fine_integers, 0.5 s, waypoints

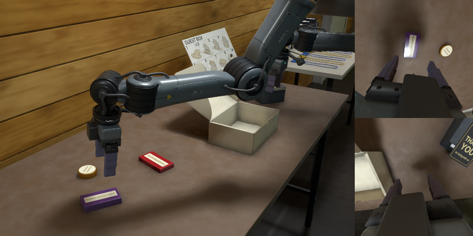R 249 -187 132, 10 0 -99, -1 -100 0, 70. L 420 625 124, 14 0 -99, 82 -55 12, 80. Base. Camera -185 1243 611, 49 -78 -39, -85 -53 1
24895,-18693,13218,31332,-228,1618,7049,42003,62483,12362,27045,14474,1858,7963,0,0,0

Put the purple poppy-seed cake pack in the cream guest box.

24884,-18704,13178,31332,-230,1622,7049,43166,63886,4711,27609,14785,238,7663,3,0,0
